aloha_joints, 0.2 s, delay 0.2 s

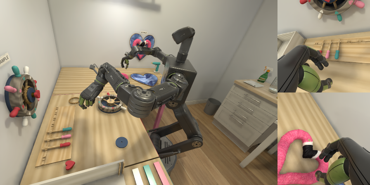R joints 89 67 -82 120 56 -92 81, 471 -321 148, 0 0 -100, 86 -51 0, 28, tips 15 26 124, 23 69 125, 7 69 125, -10 41 66, -21 39 60. L joints 100 61 -95 109 59 -98 113, 503 354 155, 12 -7 -99, -43 -90 1, 28, tips 15 -25 124, 23 -69 125, 6 -68 125, -10 -40 66, -21 -39 60. Torso joints 373. Base. Camera 198 861 609, 6 -85 -52, -98 -16 15
[1.740, 1.060, -1.665, 1.910, 1.025, -1.718, 1.965, 0.29, 0.015, -0.025, 0.124, 0.023, -0.069, 0.125, 0.006, -0.068, 0.125, -0.010, -0.040, 0.066, -0.021, -0.039, 0.060, 1.552, 1.161, -1.430, 2.094, 0.985, -1.600, 1.421, 0.29, 0.015, 0.026, 0.124, 0.023, 0.069, 0.125, 0.007, 0.069, 0.125, -0.010, 0.041, 0.066, -0.021, 0.039, 0.060, 0.373, 0.000, 0.000, 0.000]

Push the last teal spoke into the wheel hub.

[1.612, 0.872, -1.658, 1.497, 1.005, -1.823, 2.296, 0.30, 0.015, -0.026, 0.124, 0.024, -0.069, 0.125, 0.006, -0.068, 0.125, -0.010, -0.040, 0.066, -0.021, -0.039, 0.060, 1.551, 1.163, -1.429, 2.095, 0.987, -1.594, 1.413, 0.29, 0.014, 0.025, 0.125, 0.023, 0.069, 0.125, 0.007, 0.069, 0.124, -0.010, 0.041, 0.066, -0.022, 0.039, 0.059, 0.373, 0.000, 0.000, 0.000]
